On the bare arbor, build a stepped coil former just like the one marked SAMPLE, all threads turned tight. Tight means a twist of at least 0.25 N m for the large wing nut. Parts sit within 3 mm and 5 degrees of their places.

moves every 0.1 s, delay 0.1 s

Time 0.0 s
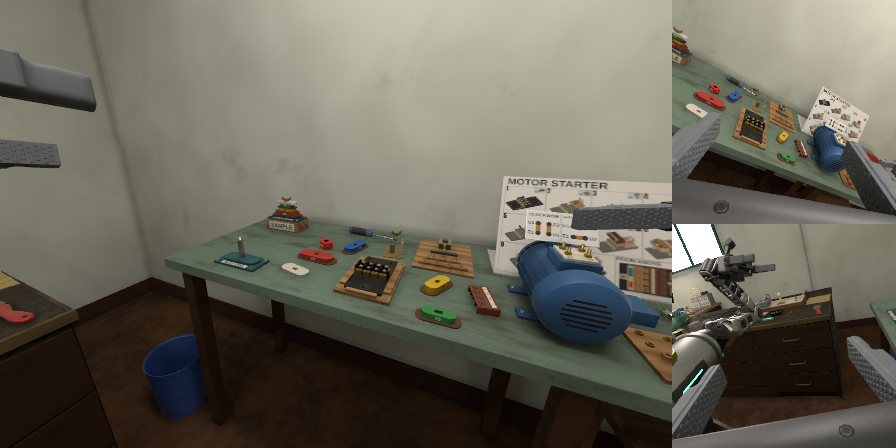C517 R556512296401508515516503599110e608574258 L450493306554511583581467452110e381545277 E515517

hold
R500498500 L500498500
R500491500e500491500 L500491500e500491500
R500483500e500483500 L500483500e501483501
R500477500e500478501 L500477500e499477498
R500476500e501476502 L500475500e498475496
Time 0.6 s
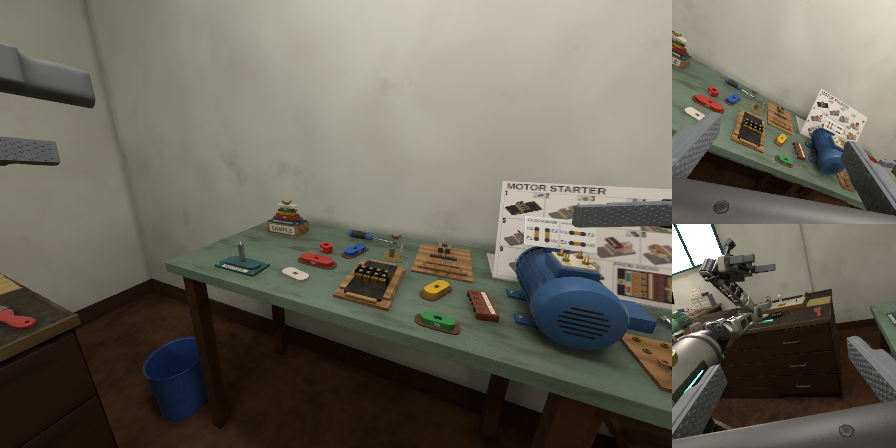C517 R556511296401508515516503599110e608573258 L450492306554512583581467452110e381544276 E515517

R500477500e501478501 L500477500e498477497
R500480500e500480500 L500480500e500480499
R500481500e500481500 L500481500e501481501
R500482500e500482499 L500482500e501483502
R500484500e499483498 L500485500e502485503
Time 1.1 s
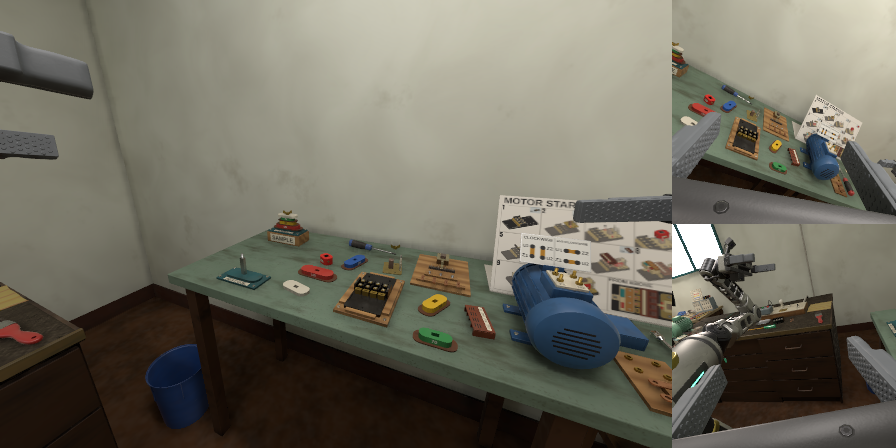C517 R556511296401508515516503599110e608573258 L450491306554512583581467452110e380544276 E515517

R500490500e498489497 L500490500e503491506
L500497500
hold
hold
hold
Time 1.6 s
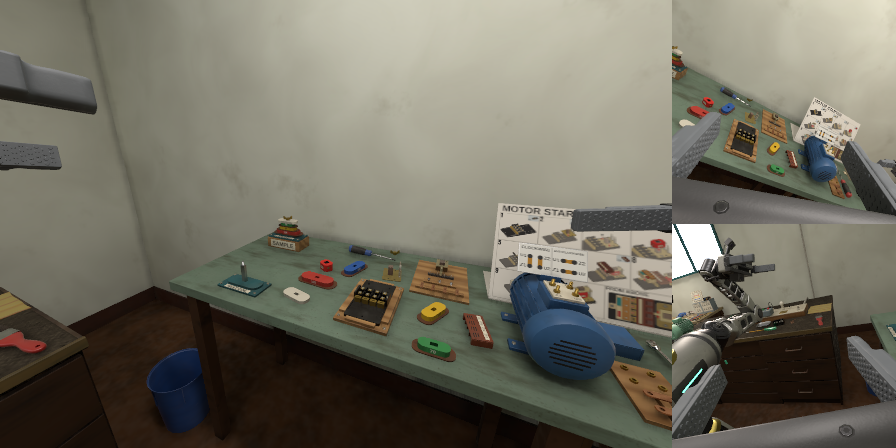C517 R556513296401508515516503599110e608574258 L450494306554511583581467452110e381546278 E515517

hold
B503500498
B512500492
B526500483
B540499475
R501501502 B550498468
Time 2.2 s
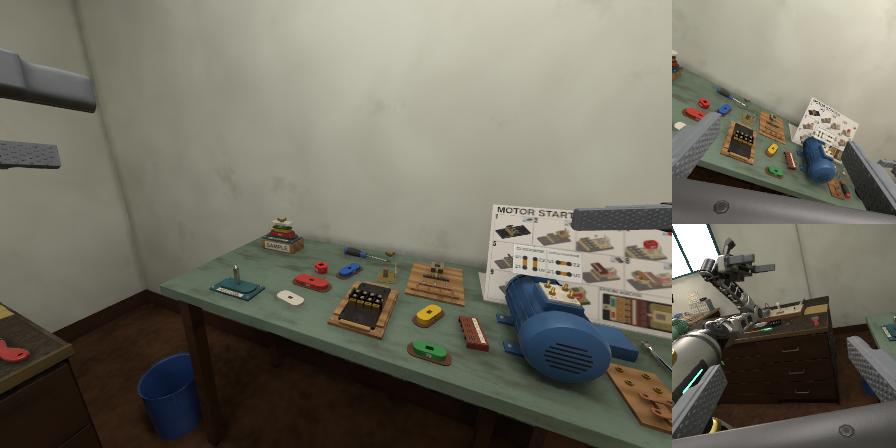C516 R556512296402508515516503599110e609574259 L450493306554511583581467452110e383545282 E515517

L502500502 B556498464
R501500500 B558498463
B556498465
B549499468
B539499474
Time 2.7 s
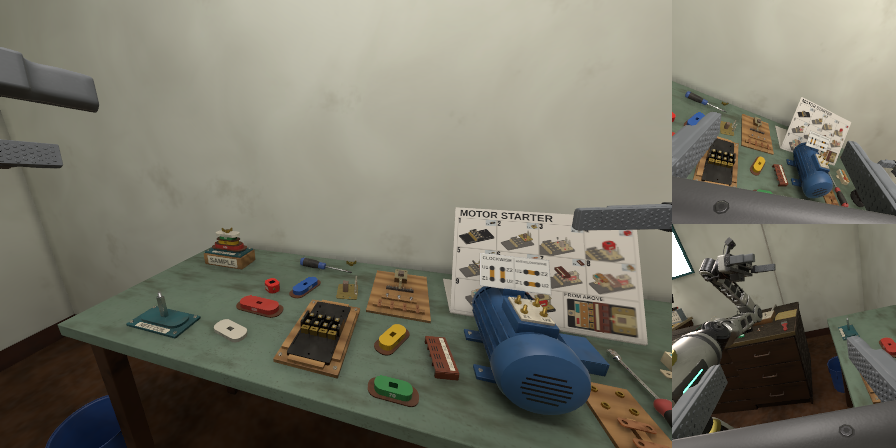C517 R556513296401508515516504599110e609574258 L450493306554512583581467452110e382545281 E515517

B527499482
L499499497 B513500492
hold
R498499498
hold
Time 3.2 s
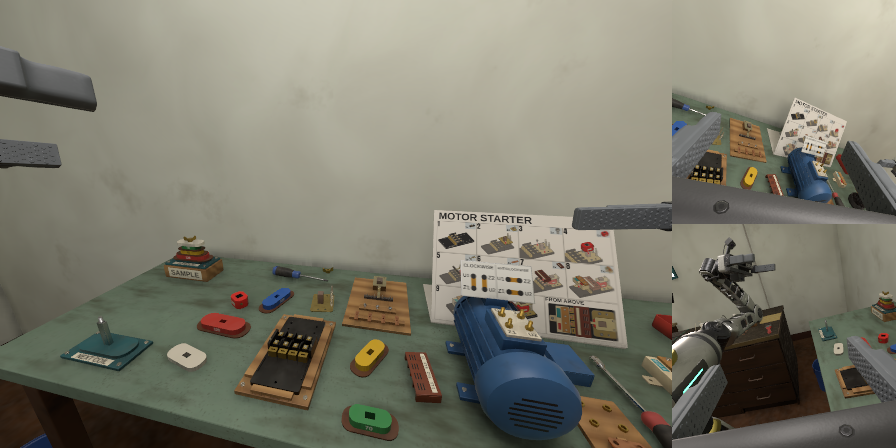C517 R556513296401508515515503599110e608574257 L450493306554512583581467452110e381545277 E515517

hold
hold
hold
E504504
E519523
E542551
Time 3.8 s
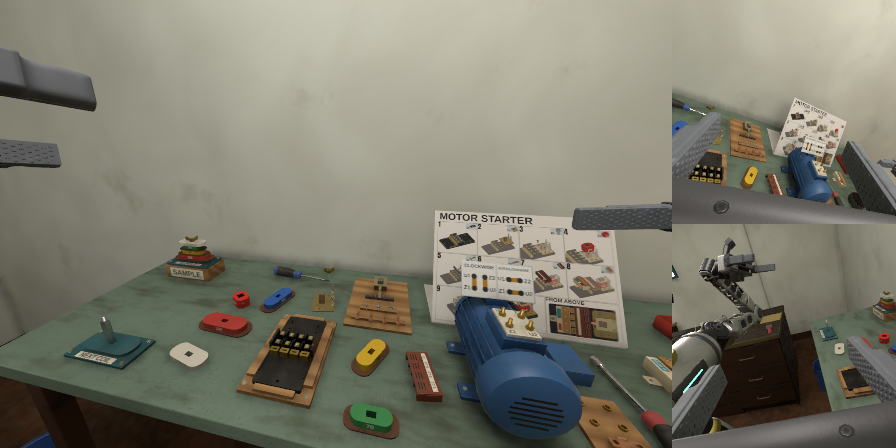C517 R556513296402508516516503599110e608574257 L450493306555511583581467451110e381545278 E515518

E561574
E564577
E548558
hold
hold
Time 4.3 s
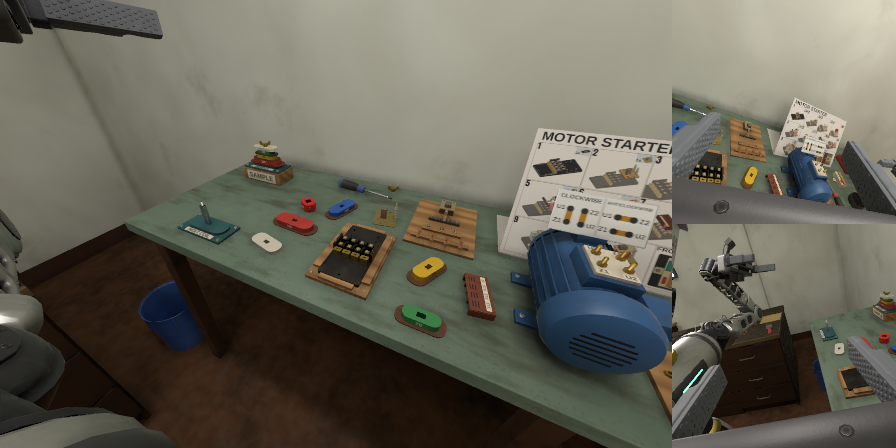C536 R572506281409508542542503591110e611568230 L473487319575512565565467431110e399539311 E531536

hold
hold
hold
hold
L496508510498497501500
L491518522495493501500
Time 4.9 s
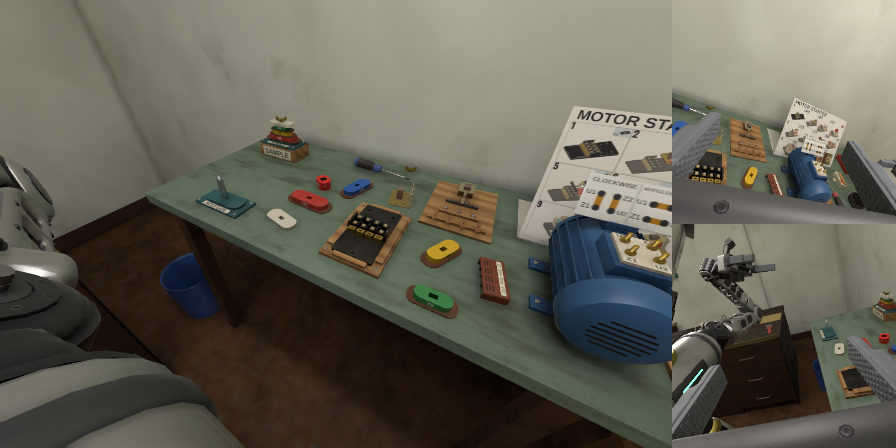C538 R574505279411508545545503589110e611567226 L476487321577512563563467430110e402538316 E533539

L488526533492489502500
L486532539490486503500
L486537544488483503500
L488537543488482504500e497519491
L493524526492488503500e497509494
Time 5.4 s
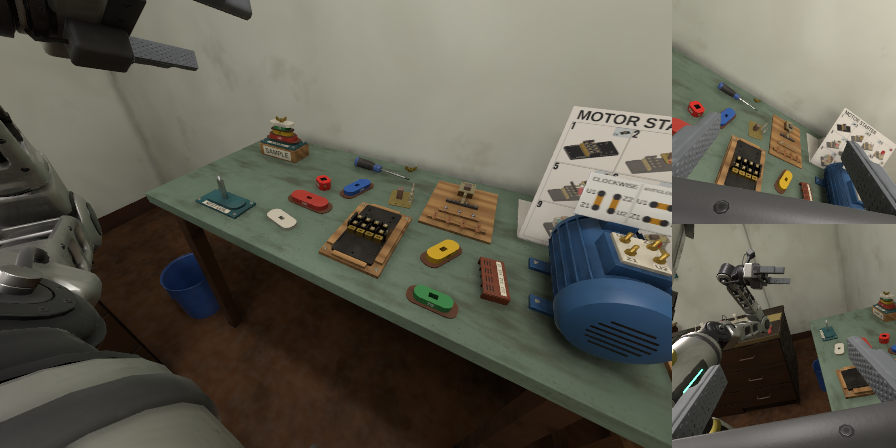C538 R574505279411508545546503589110e611567226 L469503342559528576579459454110e408551318 E533539

L497508508e509505506
Le516504512
Le518503513
Le520503514
Le521503514
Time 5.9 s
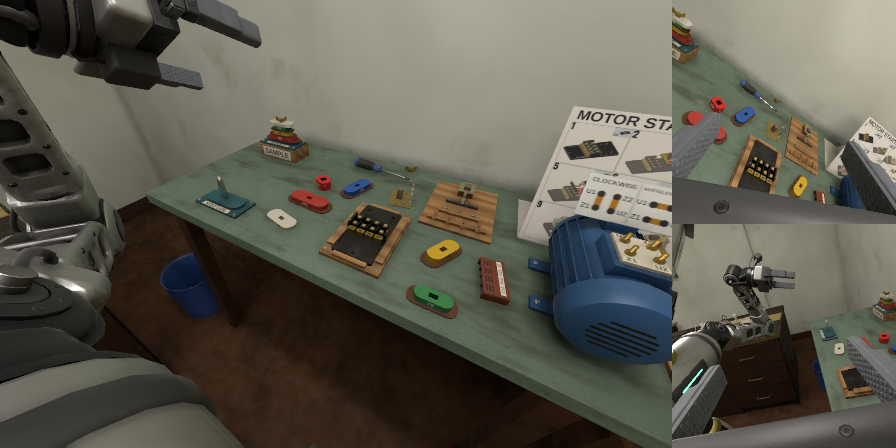C538 R574505279411508545546503589110e611567226 L468507346553532579582458462110e416555323 E533539

L500503504499499500464e515503508
L499518520493491502500e491504492
L497534537487482503500e466498476
L499539542486479504500e457480473
L503538539486480504500e463462481
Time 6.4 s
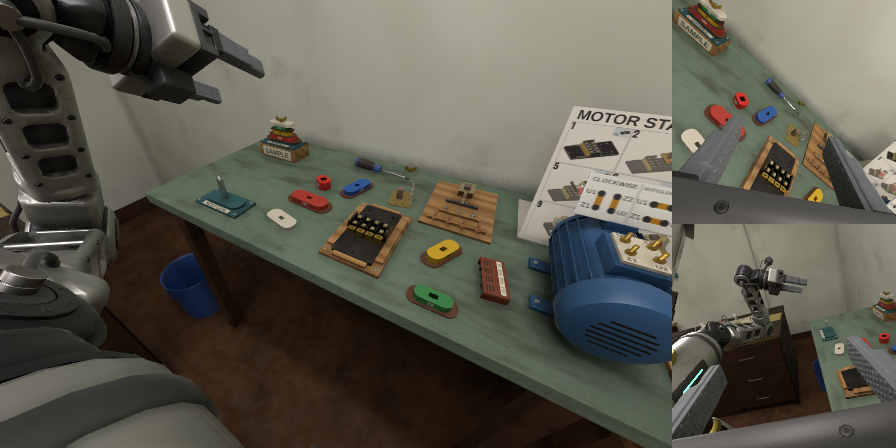C538 R574505279411508545546503589110e611567226 L468519359534547582590458487074e408553317 E533539

L504529530489485503500e475457489
L504518519493490502500
L503513513495492501500
L502512512495493500500
L503512513495493501500e516510517
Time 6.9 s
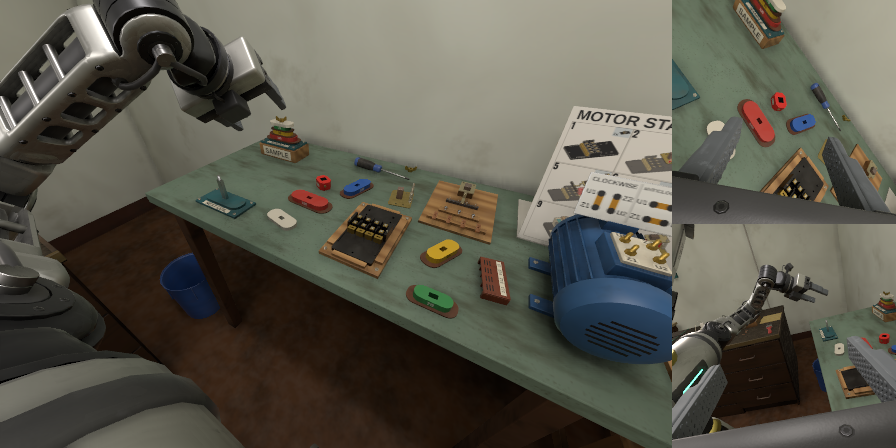C538 R574505279411508545546503589110e611567227 L469530370516559579592461511074e400536314 E533539

L504513512495493502500
L505516515494491502500
L508528526490486502500e533512524
L512537535486481503500e540502527
L513540537485478505500e542495526
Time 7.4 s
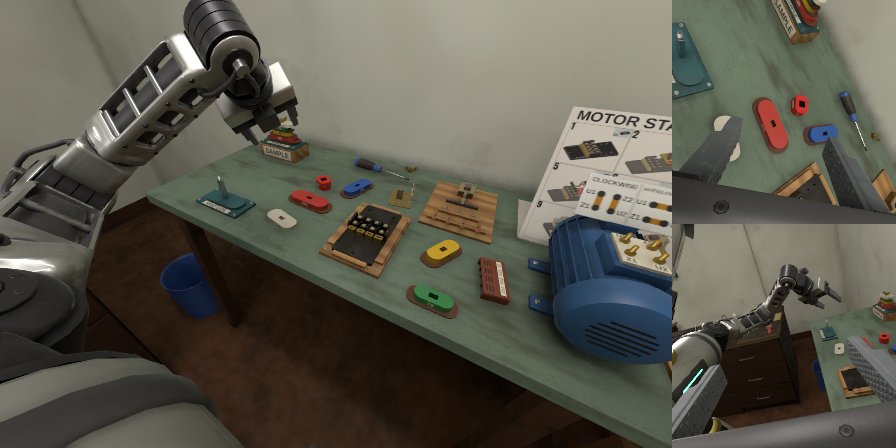C538 R574506279411508545546503589110e611567226 L473544383494573568587470540074e418542328 E533539

L513541536485479505500e542488523
L513542534486480504500e541487519
L512544532487481503500e543489516
L510547528488482503500e546499512
L508548522489484502500e546506508
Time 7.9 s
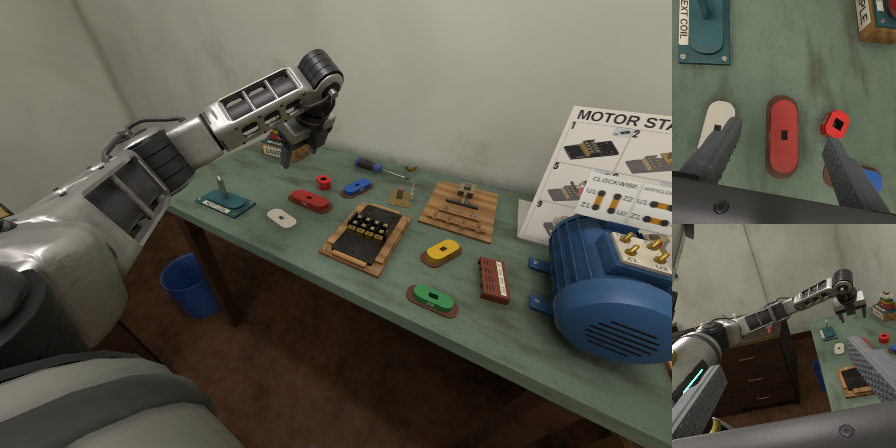C538 R574505279411508545546503589110e611567226 L480565400468585542568490572074e437538337 E533539

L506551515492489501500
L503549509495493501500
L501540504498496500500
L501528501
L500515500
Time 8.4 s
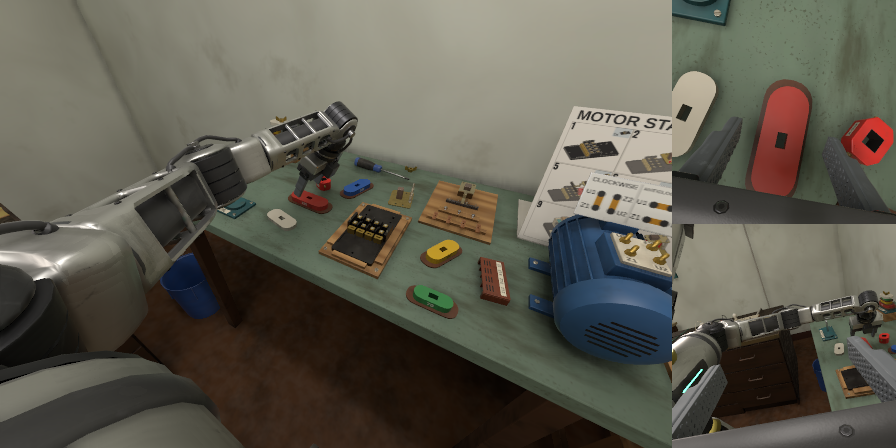C538 R574506279411508545546503589110e611567226 L482590406460588526556500583074e455544338 E533539

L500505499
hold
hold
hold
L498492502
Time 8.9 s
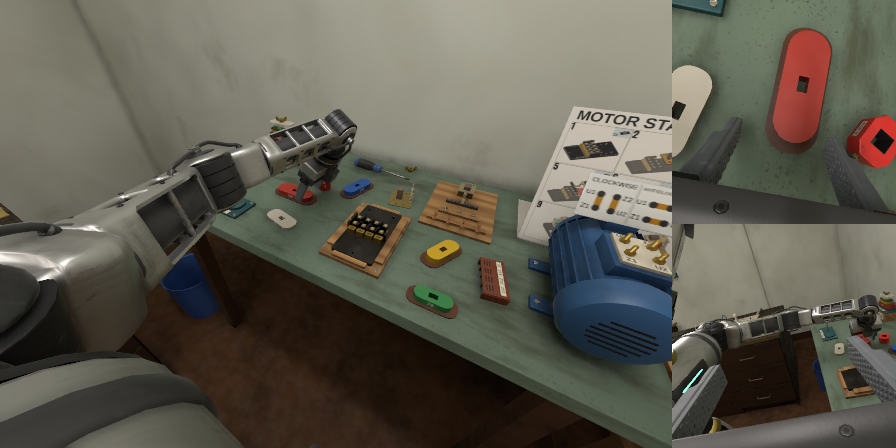C538 R574506279411508545546503589110e611567226 L482591406461588527556500583074e455545338 E533539

L495485505
L488486511500500501500
L481493518501500502500
L479503521
L480511519501500501500
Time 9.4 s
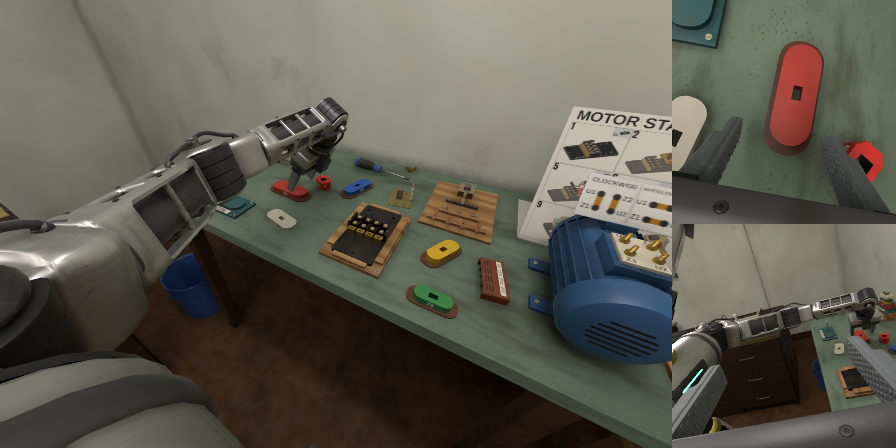C538 R574506279411508545546503589110e611567226 L475586412459587527556500583074e455542339 E533539

L487518513
L494522506
L498519502
L500513500
L500507500
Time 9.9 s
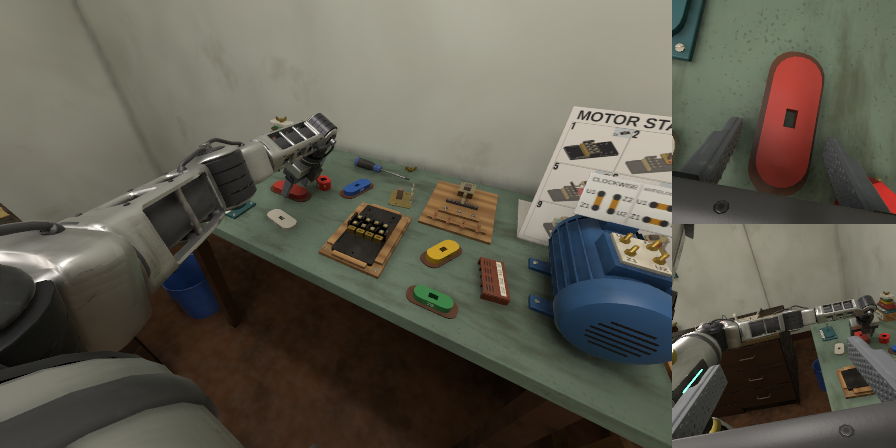C538 R574506279411508545546503589110e611567226 L470597417459587528556500583074e459544338 E533539

hold
hold
L501500499500500500460
L500500500500500500460
L500500500500500500460
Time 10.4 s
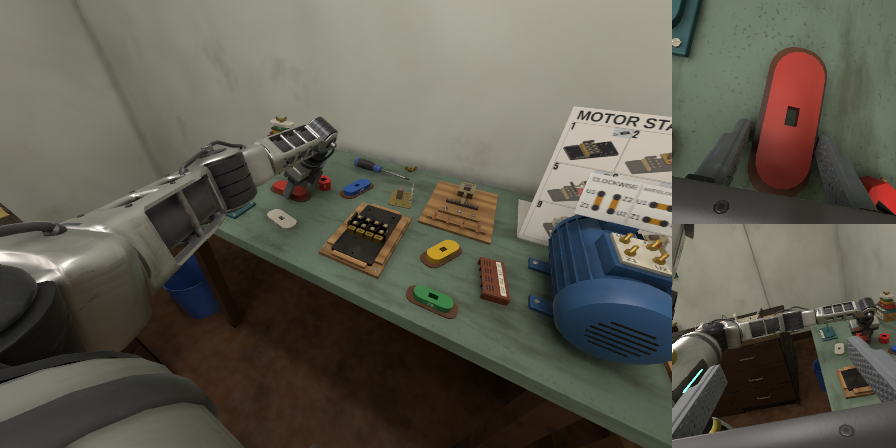C538 R574506279411508545546503589110e611567226 L471597417459587528556500583046e459545338 E533539

L500500500500500500490
L500500500500500500490
L500500500500500500490
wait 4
L500486500
L499472500
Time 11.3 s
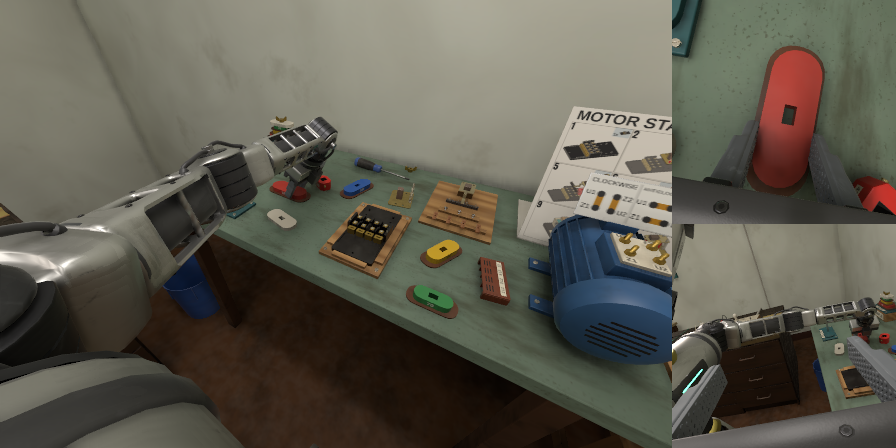C538 R574506279411508545546503589110e611567226 L471597417459587528556500583045e459545338 E533539

L493459498
L486453495500499500500
L470457490500498500500
L457468485500498500500
L447482482500498500500
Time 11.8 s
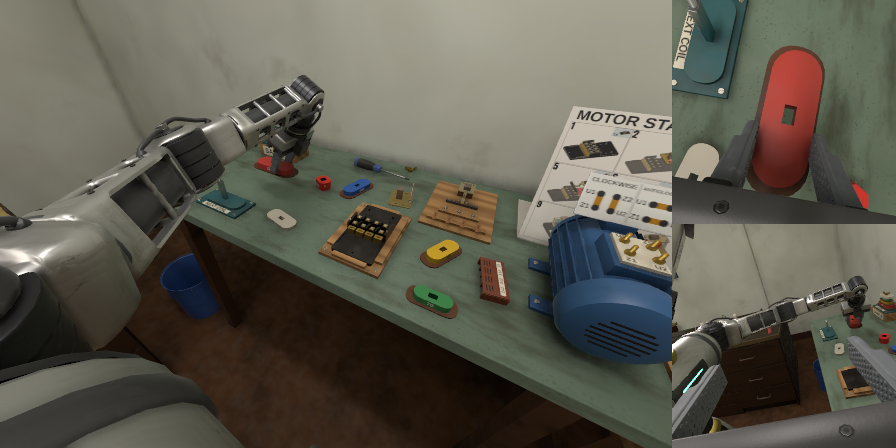C538 R574506279411508545545503589110e611567226 L458573413459587527554499584045e442536338 E533539

L444493481499498500500
L446499481499497500500
L452502483
L464505487
L476508492500499500500
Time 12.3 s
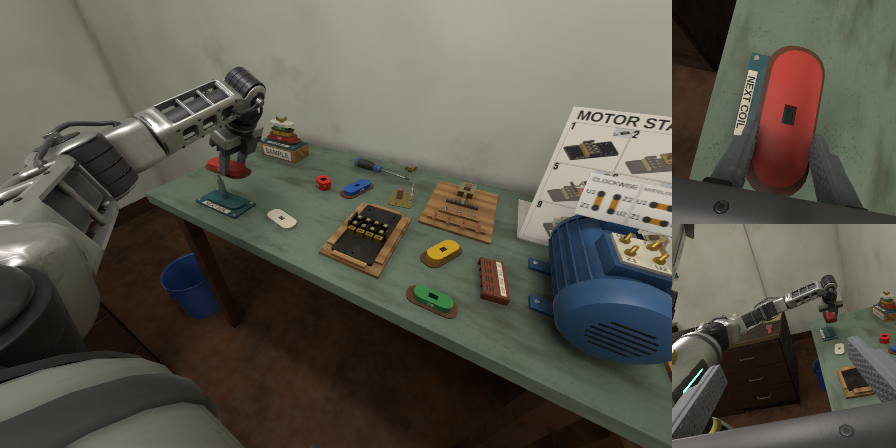C538 R574506279411508545545503589110e611567226 L431573403458587526552500586045e417536328 E533539

L488506496
hold
hold
hold
L500500501
L499500503499500501500
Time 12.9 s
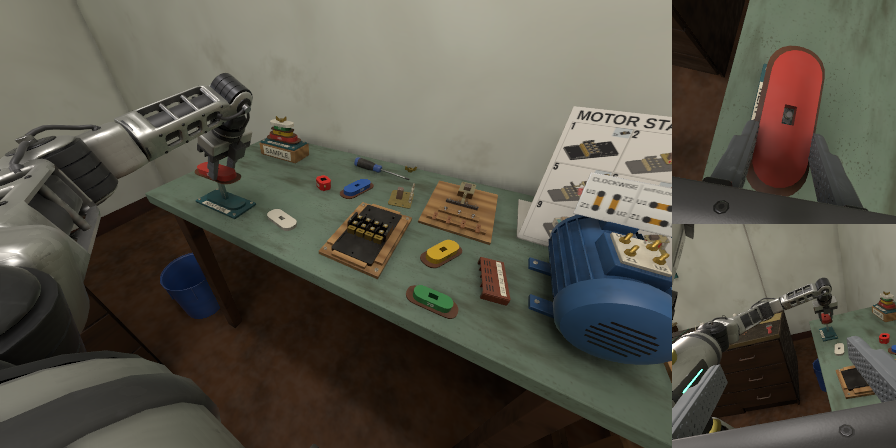C538 R574506279411508545545503589110e611567226 L428574402458587525551500586045e415536327 E533539

L499502503
L499504502
L499505501
L500505500
L501505500
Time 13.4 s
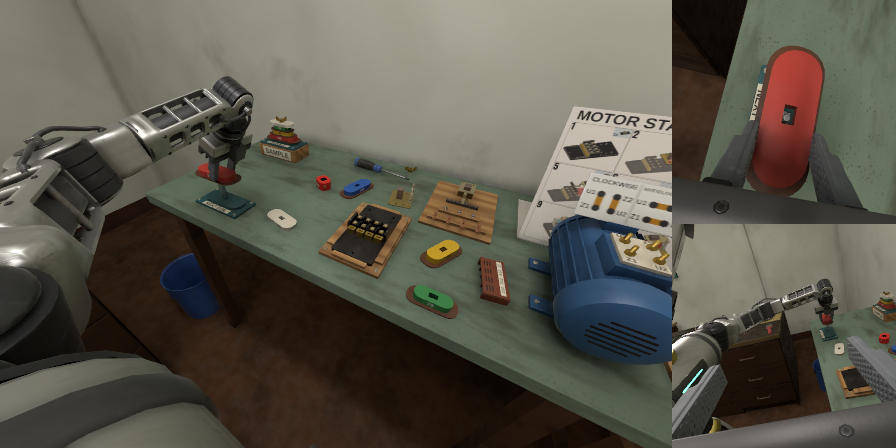C538 R574506279411508545546503589110e611567226 L428576403457587524551501586045e416537327 E533539

L500505500
L500506500
L500506500
L500505500
L500505499
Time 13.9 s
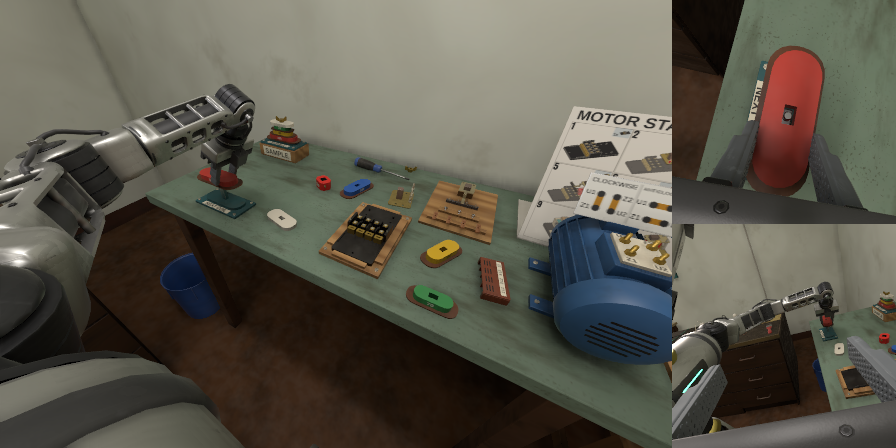C538 R574506279411508545546503589110e611567226 L428579403457587525551501586045e416538327 E533539

L500505500
L500505500
L500505500
L500505500
L500505500
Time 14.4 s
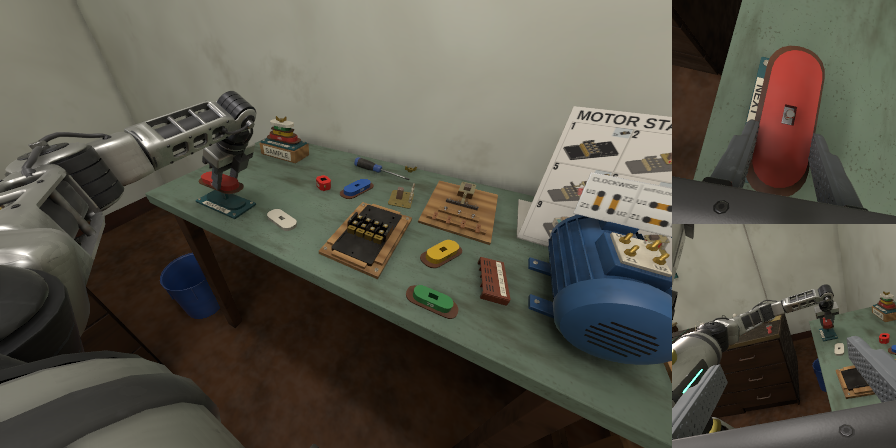C538 R574506279411508545546503589110e611567226 L428582403457587525551501586045e416539327 E533539

L500506500
L500506500
L500505500
L500505500
L500505500
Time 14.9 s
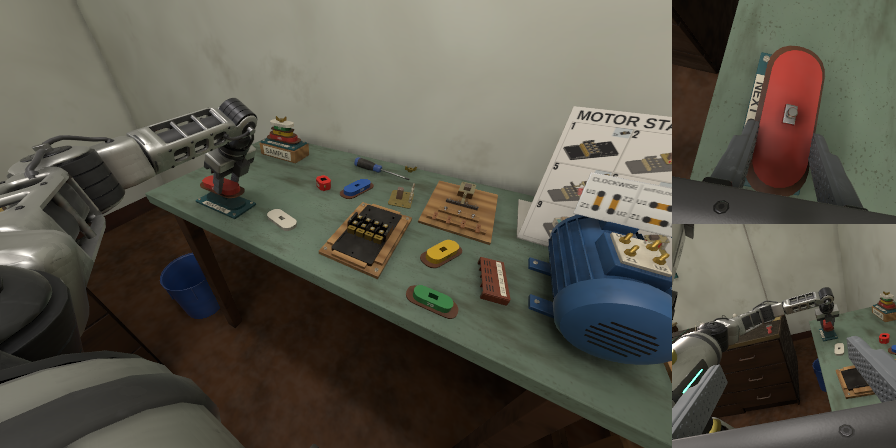C538 R574506279411508545546503589110e611567226 L428586403457587525551501586045e416540327 E533539

L500505500
L500506500
L500506500
L500505500
L500505500
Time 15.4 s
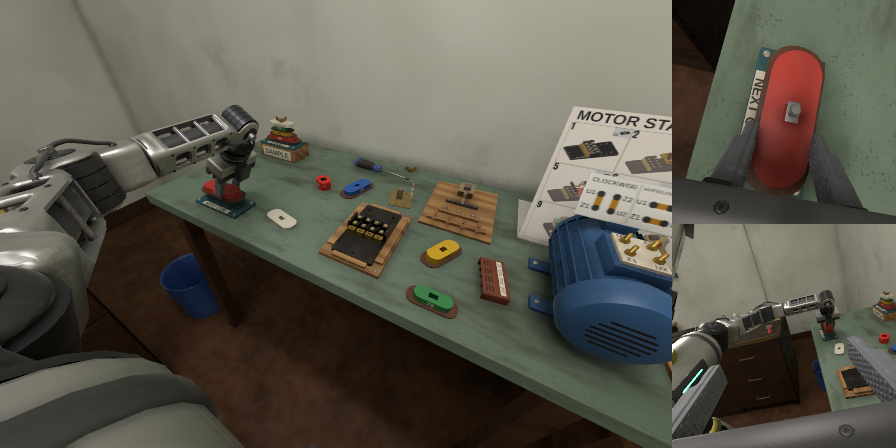C538 R574506279411508545546503589110e611567226 L428589403457587524551501586045e416541327 E533539

L500505500
L500505500
L500505500
L500506500
L500506500
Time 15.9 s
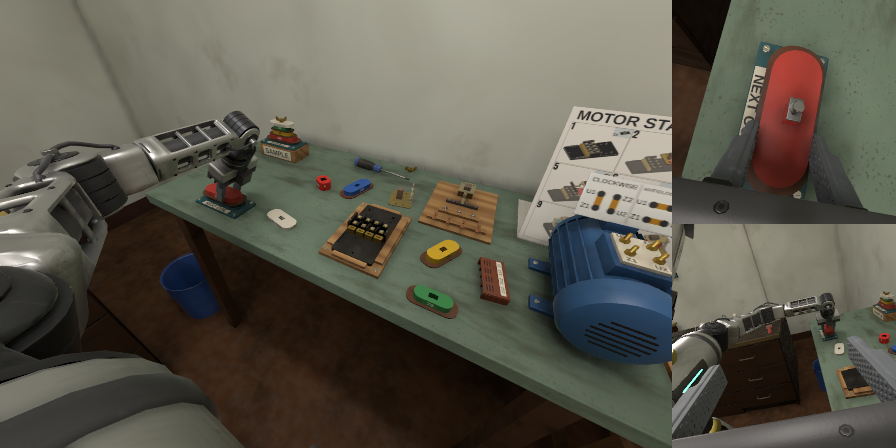C538 R574506279411508545546503589110e611567226 L428592403457587524551501586045e416541327 E533539

L500505500
L500504500
L500503500
hold
hold
L500500500
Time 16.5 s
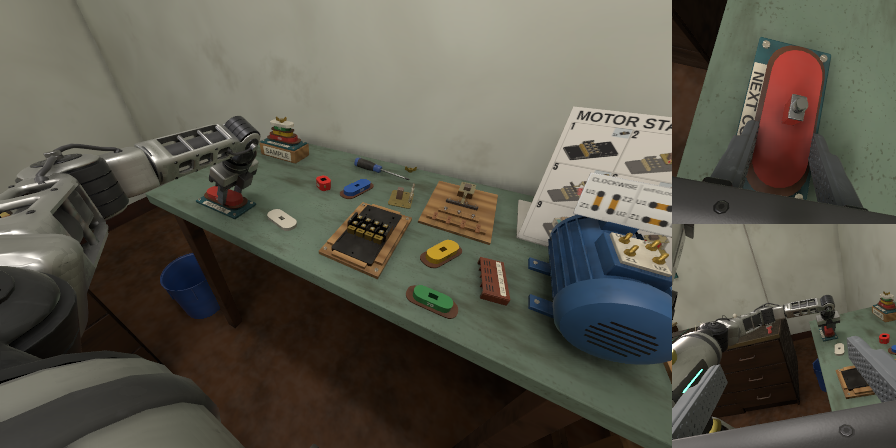C538 R574506279411508545546503589110e611567226 L428593403457587525551501586045e416542327 E533539

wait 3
L500501500500500500529
hold
L500502499
hold
hold
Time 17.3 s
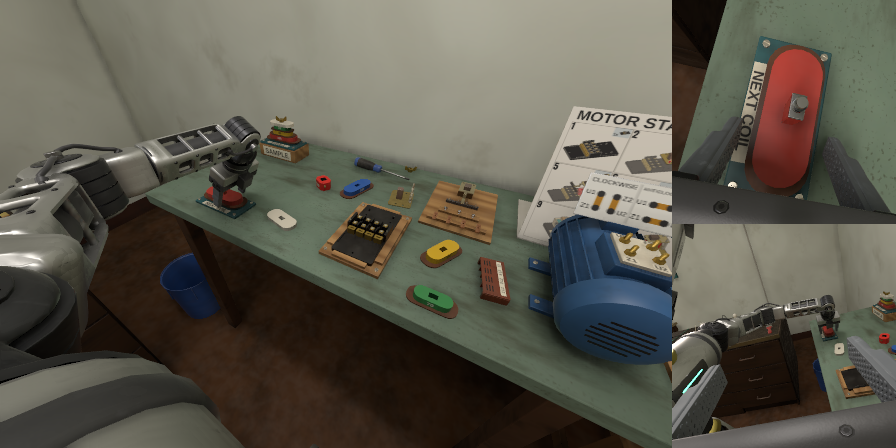C538 R574506279411508545545503589110e611567226 L428594403457587525551501586074e416542327 E533539

hold
L500487500
L502473500
L512463496500502500500
L525461492500505500500
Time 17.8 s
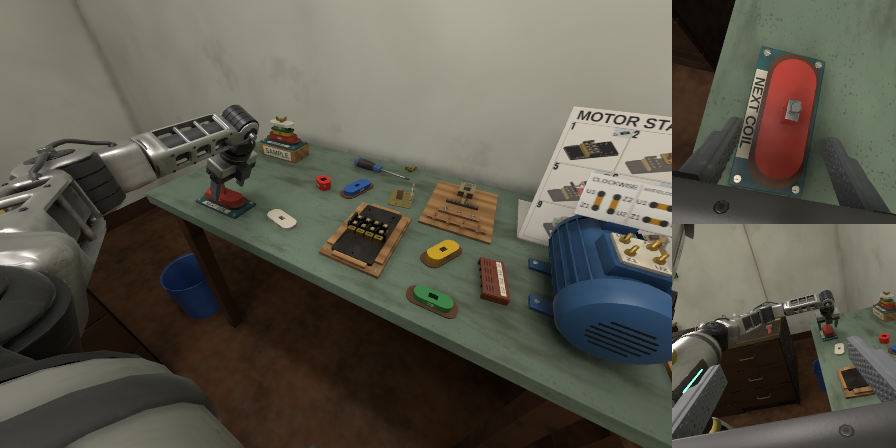C538 R574506279411508545545503589110e611567226 L430584402457587525552501585074e416539327 E533539

L539470487500512500500
L551482483500519500489
L556492482500522499500
L557499482499524499500
L558503481499526500500
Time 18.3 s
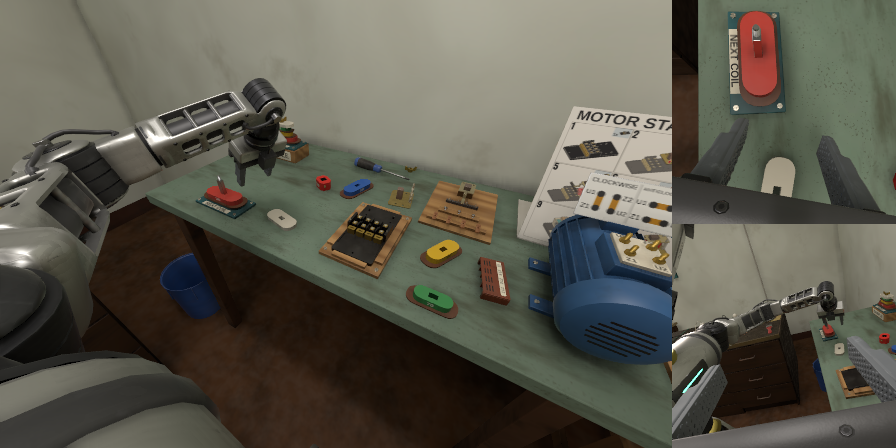C538 R574506279411508545545503589110e611567226 L454574394467587537575500566063e417538328 E533539

L559504481499527500500
L558504481499528499500
L558503480499529499500e514501507
L559503479499530499500
L560503480499530499500
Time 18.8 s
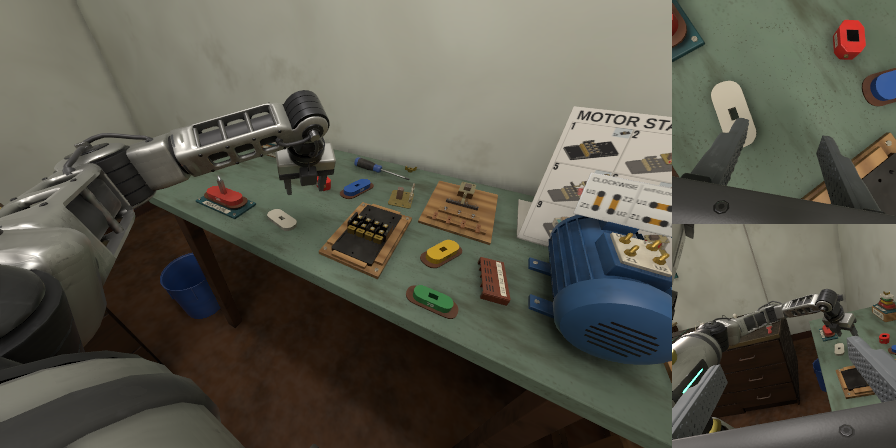C538 R574506279411508545545503589110e611567226 L490576382494588548599501512063e426541333 E533539

L559504479499530499500
L559503479499529499500
L559503478500529500500
L558503478500529500500
L558503478499528500500
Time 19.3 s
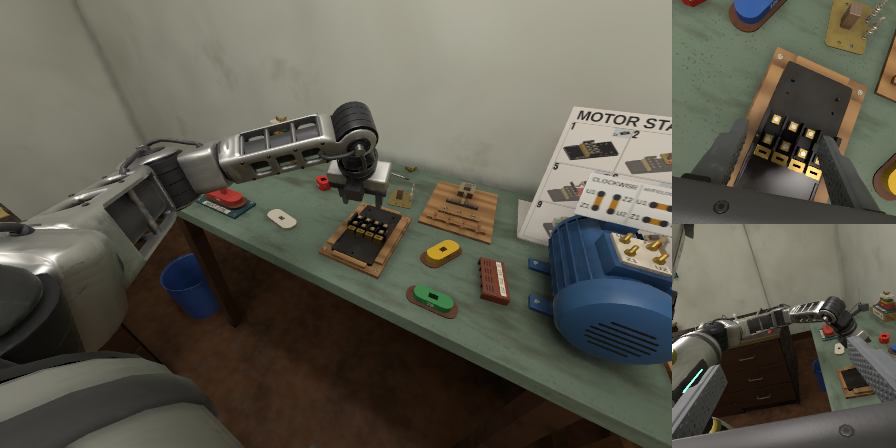C538 R574506279411508545546503589110e611567226 L523578370520588542590501456063e442544337 E533539

L558503477499527499500
L558505477499525499500
L556508478500523500500
L550514479500521500500
L542520482500518499500
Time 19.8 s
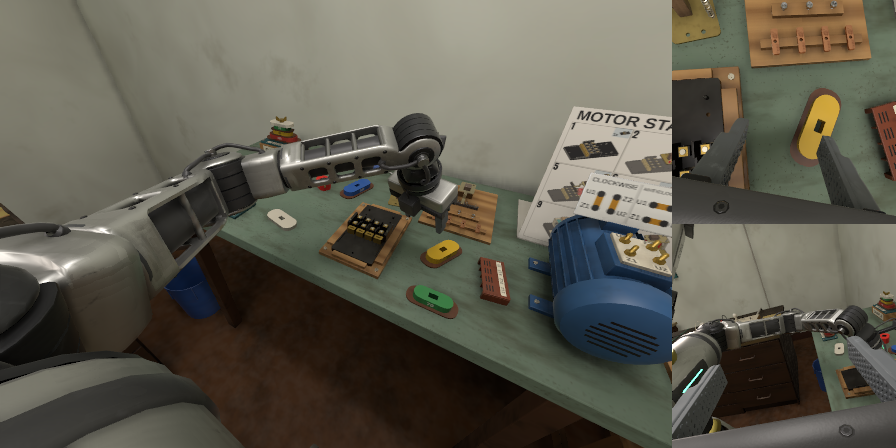C538 R574506279411508545546503589110e611567226 L552581359535589529563500422063e460546338 E533539

L525524490500510499500
L510523497500503500500
L502514500
hold
L499500500
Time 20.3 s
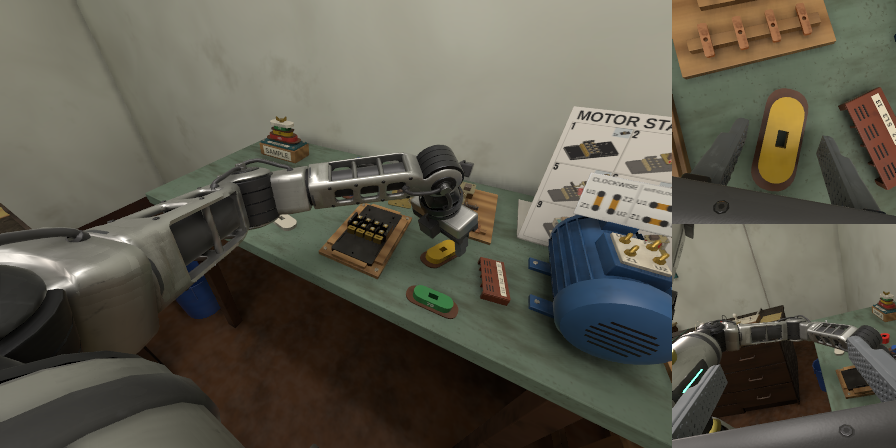C538 R574506279411508545546503589110e611567226 L561591355539589524552500415063e469551336 E533539

hold
L500500500
hold
L501504501500501500500
L501511501
L501515500
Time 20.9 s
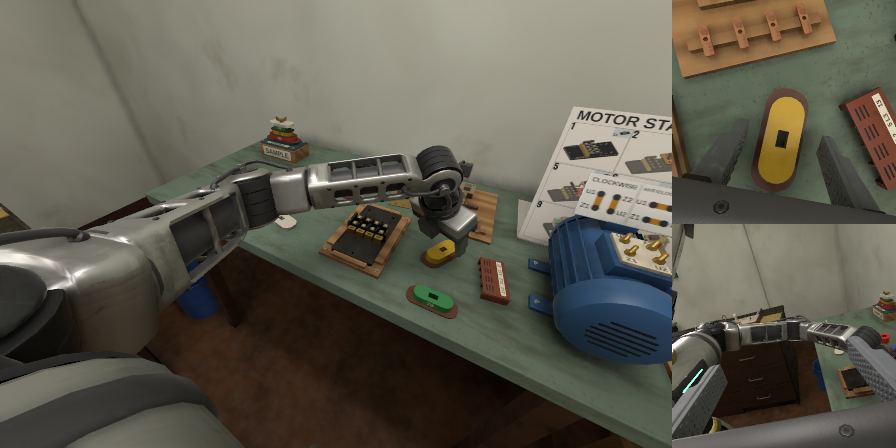C538 R574506279411508545546503589110e611567226 L561592355539589524552500415063e469551336 E533539

L501513500
L501508500
hold
hold
L500500500500500500460
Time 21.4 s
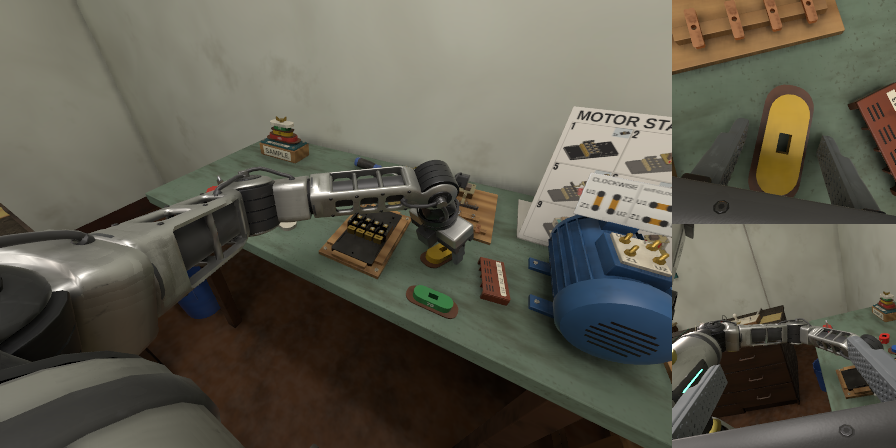C538 R574506279411508545545503589110e611567226 L562597355539589524552500414063e469553335 E533539

L500500500500500500460
L500500500500500500460
L500500500500500500490
L500500500500500500490
L500500500500500500490
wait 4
L500486500
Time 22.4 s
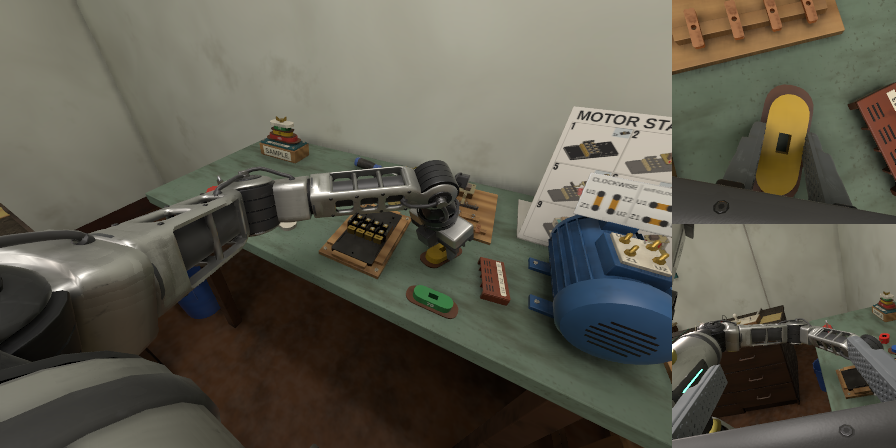C538 R574506279411508545545503589110e611567226 L562597355539589524552500414034e469553335 E533539

L498471501
L491458504500496500500e495478507
L482454507500491500500
L467459514500485500500
L454470519500480500500
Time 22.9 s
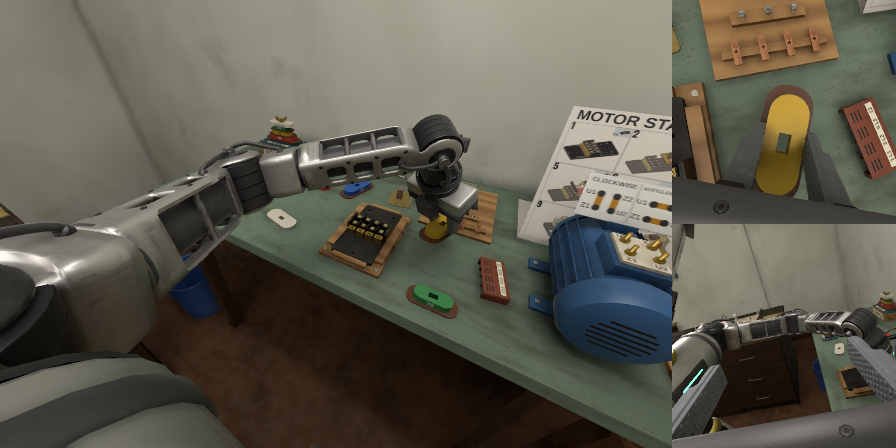C538 R574506279411508545545503589110e611567226 L553577358536589529563500422034e463543338 E533539

L445483522500478500500
L442492524499476501500
L440498524499475501500
L440500523500474501500
L440500523500473500500
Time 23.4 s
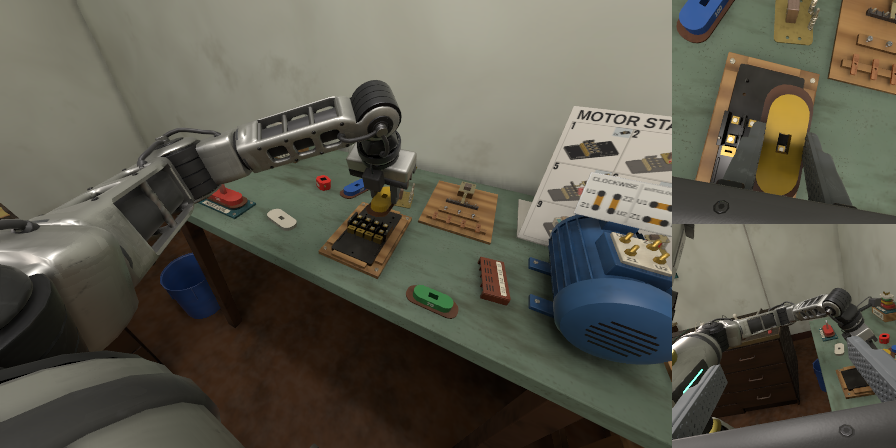C538 R574505279411508545545503589110e611567226 L521571371519589542591500459034e442541337 E533539

L440500523500472500500
L440500523500472501500
L440500522500472501500
L440500522500472501500
L440500522500472501500
